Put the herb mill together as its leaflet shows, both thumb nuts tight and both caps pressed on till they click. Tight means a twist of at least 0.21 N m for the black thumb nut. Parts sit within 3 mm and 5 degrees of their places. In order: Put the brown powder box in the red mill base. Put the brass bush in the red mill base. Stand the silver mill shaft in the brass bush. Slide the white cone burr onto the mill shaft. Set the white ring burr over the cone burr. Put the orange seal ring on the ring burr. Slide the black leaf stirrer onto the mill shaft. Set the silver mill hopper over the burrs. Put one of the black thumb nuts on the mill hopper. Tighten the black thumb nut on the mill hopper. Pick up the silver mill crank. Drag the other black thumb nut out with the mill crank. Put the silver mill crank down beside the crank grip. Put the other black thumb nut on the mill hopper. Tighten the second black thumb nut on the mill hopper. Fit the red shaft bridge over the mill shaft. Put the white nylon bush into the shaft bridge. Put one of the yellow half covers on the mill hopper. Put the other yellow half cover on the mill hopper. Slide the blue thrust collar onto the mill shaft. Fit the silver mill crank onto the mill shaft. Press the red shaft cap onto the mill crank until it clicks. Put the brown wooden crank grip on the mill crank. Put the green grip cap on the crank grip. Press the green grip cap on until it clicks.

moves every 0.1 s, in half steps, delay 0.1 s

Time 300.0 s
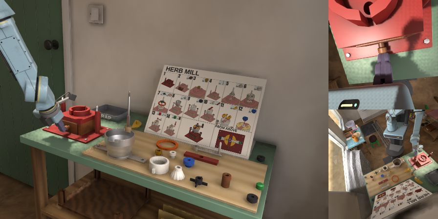C518 R414599482522587545590500456000e376482432

hold
R505500506
hold
hold
R498496494
R493488483
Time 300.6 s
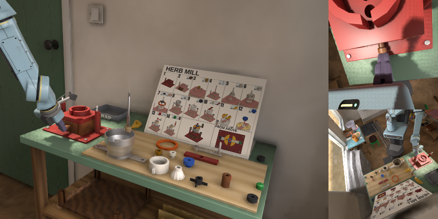C518 R414599483521587544590500456000e377482432

R488464477
R492438479
R495426486
R497426492
R499442496
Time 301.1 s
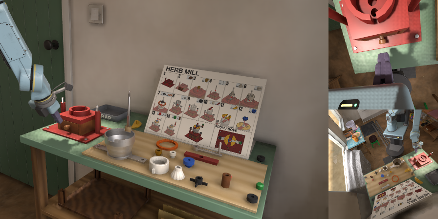C518 R412587478522586545590500456000e375472424

R499464498
R498484501
R500494500
hold
hold
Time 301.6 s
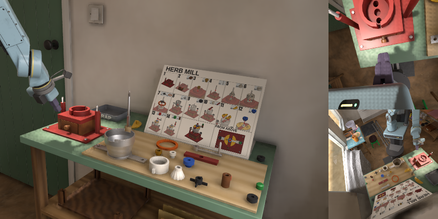C518 R412578478522587545590500456000e378465416

B501501500
B506507500
B516518500
B527529500
B533536499
B533536499
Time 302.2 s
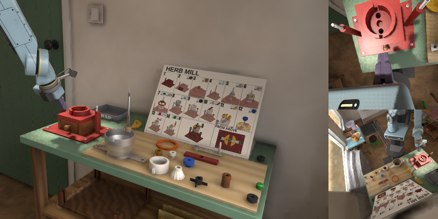C518 R416578486522586545590500456000e382465424

B528530500
B518520500
hold
hold
hold
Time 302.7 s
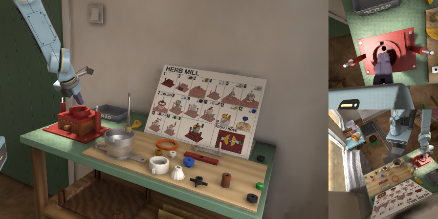C518 R425578503522587545590500456000e390465441

hold
hold
R502500496
R511496485504502499500
R525492470507502500500
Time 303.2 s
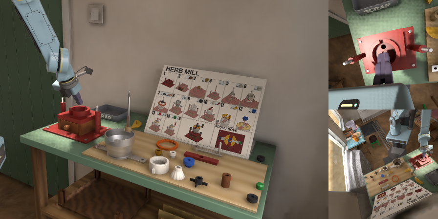C518 R424578502522587545590500456000e390465440

R542488450510502500500
R562486433513504501532
R572484428511504505500
R578488431506502505500
R580492440500500507500e575492453
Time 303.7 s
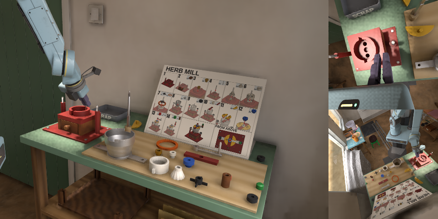C518 R438574488522582552588506453012e396462434

R574496452495498511500e575498453
R566500462493498510500
R554502473491498509500
R546502482491496509500e535510487
R546504482491496509500e516514508
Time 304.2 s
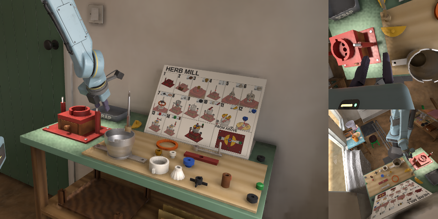C518 R457573475515586550588511454032e414461422

R545504480490498510500e506518523
R560510474485500511500e515530534
R583520465479502512500
R594530459478506514500
R593536455475512510500
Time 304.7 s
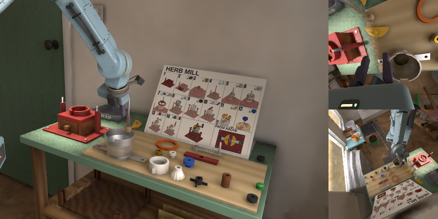C518 R473576468506592539587514453032e419468428

R592544453475518506500
R590550454476522505500
R583552455477522502500
R574552456477522499500
R555542467483518497500
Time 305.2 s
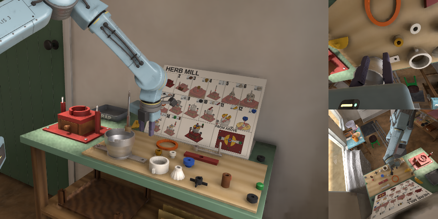C518 R498588456503599516577508437032e432488438

R538528477489514498500
R519512489493508497500
R508506497
R500500500
hold
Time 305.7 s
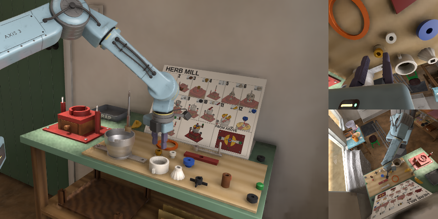C518 R507595450506600506570500428032e437498441

hold
hold
R499512498
R496524495
R498526497
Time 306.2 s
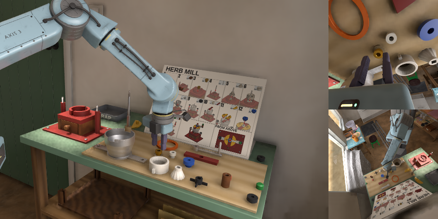C518 R507597450506600506570500428032e437498441

R497518500
R497508502
R498502501
hold
R500500500500500500468
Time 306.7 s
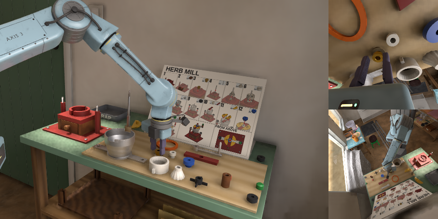C518 R506600450506600506570500428032e438500442

hold
hold
hold
hold
hold
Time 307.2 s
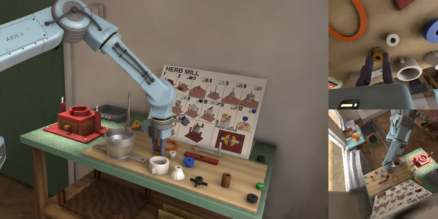C518 R506600450506600506570500428023e438500442

R500482500
R498462501
R489444505500498500500
R476434515500492500500
R454430528500486500500
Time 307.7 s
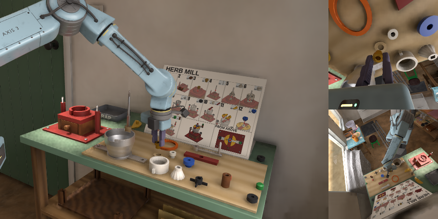C518 R505593450506600506570500429023e435495441

R438436537500480500500
R430440543500478500500
R427442546500478503500
R424444548500476503500
R424450548500476500500
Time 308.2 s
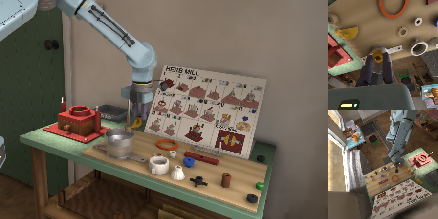C518 R487573462504600508583501444023e419480441

R420456550500474500500
R419460551500474500500
R417468553498474501500
R414474555498472501500
R413484553500472500500
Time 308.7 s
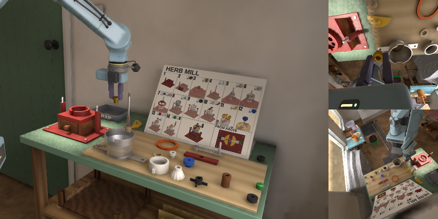C518 R464562476502600508594500467023e402469440

R411490554500472500500
R412500556500472500500
R414512555501474502500
R418530550501476502500
R425546547500476500500
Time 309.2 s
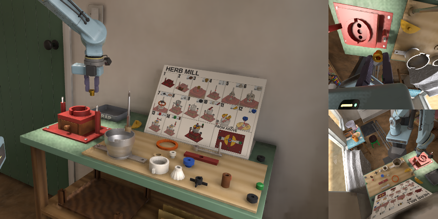C518 R440563491500600509600501492023e389466442

R438562540500480500500
R456570527500486500500
R475560516500492500500
R487540509500496500500
R495520504
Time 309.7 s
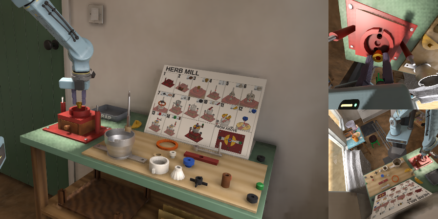C518 R428578499499600508600500506023e385473450

R500506500
R500500497
hold
R498500501
R500504510
R499510516503500500500
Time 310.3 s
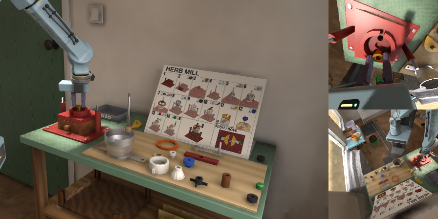C518 R427580499499600508600500507023e385475451

R498516514
R500516507
R501516502
R500512500
R500506500
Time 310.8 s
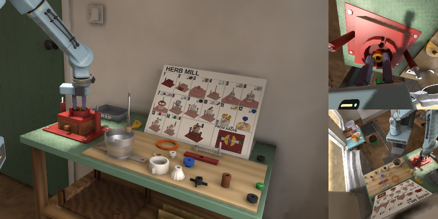C518 R427584502499600510600500507023e386478453

R500502500
hold
hold
R500506500
R500512500
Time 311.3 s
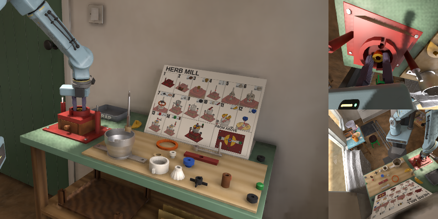C518 R427585502499600510600500507023e386478454

R500512500
R500510500
hold
hold
hold
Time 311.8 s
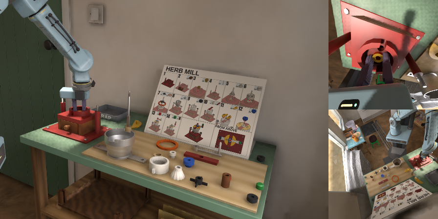C518 R427588502499600510600500507023e387479455

R500500500500500500515
R500500500500500500505
hold
hold
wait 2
R501498502
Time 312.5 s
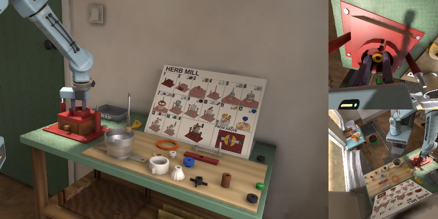C518 R427588502499600510600500507028e387479455

R503494500
R503480500
R504462499
R510444500
R524436500
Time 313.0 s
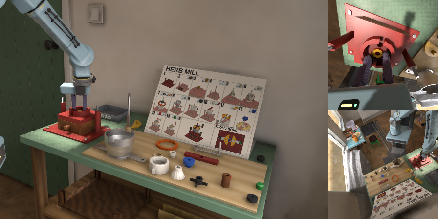C518 R428582502499600510600500507028e386477453

R552436500503500500500
R578444498
R590450499504500499500
R592454500504500499489
R594458501506500501500
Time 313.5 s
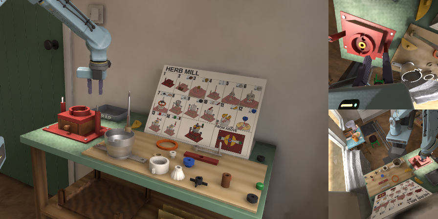C518 R446565502499599513600500507027e393473447

R596466500506500501500
R596472500504500499500
R586478499504500499500
R567484501
R544490500503500500500
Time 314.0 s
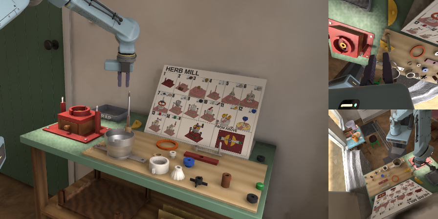C518 R471557502499599517600500507017e410478446

R520496500
R507500500
hold
hold
R498518497500498500500
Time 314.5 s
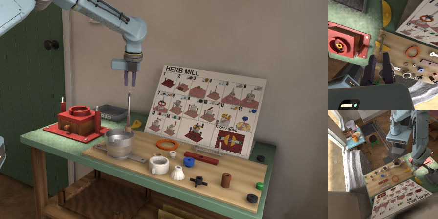C518 R475556502498598517600501507017e414481446

R498534497502494499500
R499546498
R497548500500498500500
R497548500
R499546498
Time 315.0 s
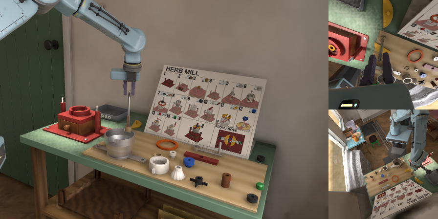C518 R474567501498598518599500510017e415483447

R499534498
R496520501
R497510500
hold
R500500500
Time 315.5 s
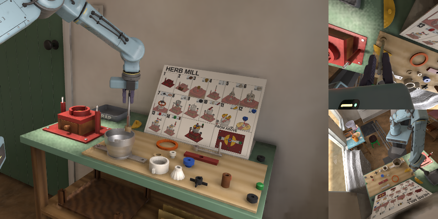C518 R474573501498598518600500510017e416486449

R500498500500500500483
hold
R500500500
hold
hold
hold
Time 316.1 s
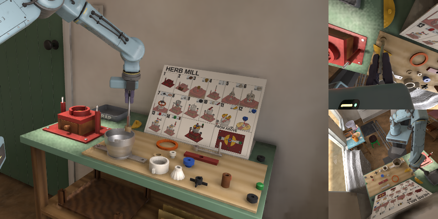C518 R474573501498598518600500510008e416486449

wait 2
R500482500
R500462500
R494442499
R483434500
R452440498
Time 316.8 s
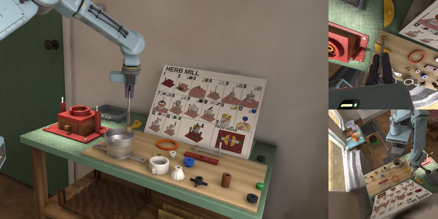C518 R473566501498598518600500510008e414482447

R422454497
R406464496
R400472495
R398476495498502501500
R398480495
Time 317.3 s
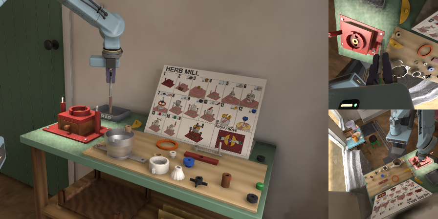C518 R453554500498598518599500510008e399469441

R403486496
R409492497501502502500
R432500498
R457508499
R480506500
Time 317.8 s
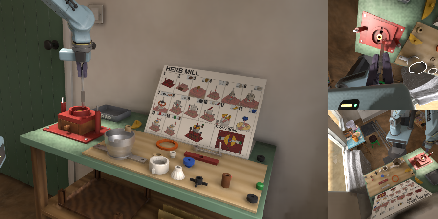C518 R428551499498598518600500508008e383460435

R493502500
hold
R500500500
R501500502
R500504510500498500500
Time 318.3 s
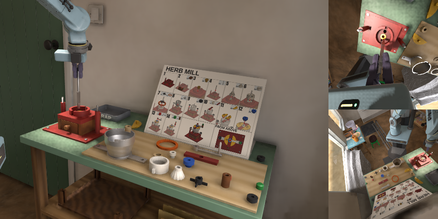C518 R425552499498598518600501508008e382460435

R497508517499496498500
R498514514
R499518506
R501516502
R500512500
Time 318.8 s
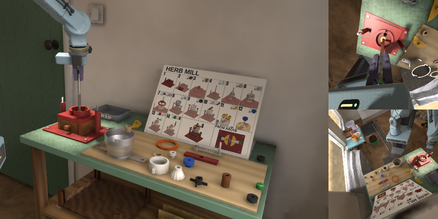C518 R425555502498598517599500510008e382462438

R500506500
hold
hold
hold
R500510500
R500520500
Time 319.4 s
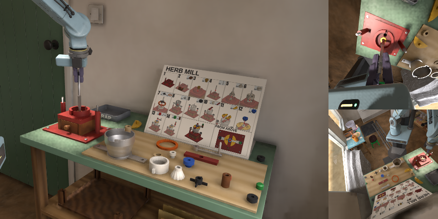C518 R425556502498598518599500510008e383463439

R500522500
R500516500
R500510500
hold
hold
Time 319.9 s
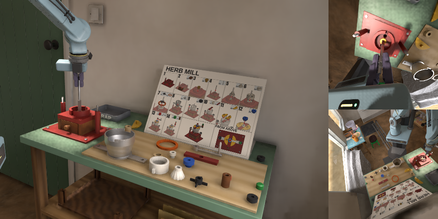C518 R425561502498598518600500510008e383464441

R500500500500500500515
R500500500500500500507
hold
hold
hold
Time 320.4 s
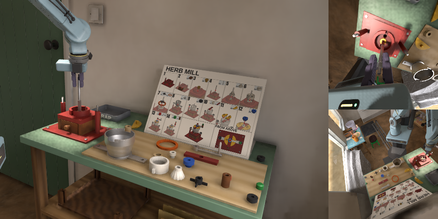C518 R425561502498598518600500510015e383464441

hold
R503498500
R506494501
R506480501
R503462500
R499444498
R504434495
